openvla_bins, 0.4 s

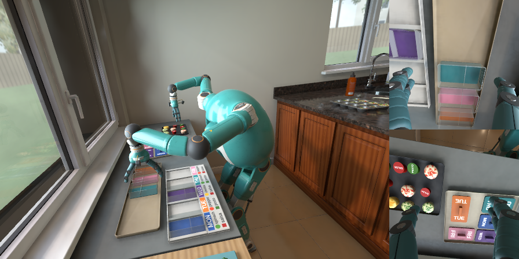R -152 -98 1545, 9 94 34, 34 29 -89, 126, tips 0 -75 146, 12 74 147, -12 74 147. L -240 228 898, 11 93 35, -98 16 -12, 126, tips 0 83 141, 12 -83 142, -12 -82 142. Base. Camera 604, -9 -94 -34

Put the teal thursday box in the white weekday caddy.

128 128 128 128 128 128 255 128 128 128 128 128 128 128 128 128 110 124 147 128 128 128 255 128 128 128 128 128 128 128 128 128 128 128 128
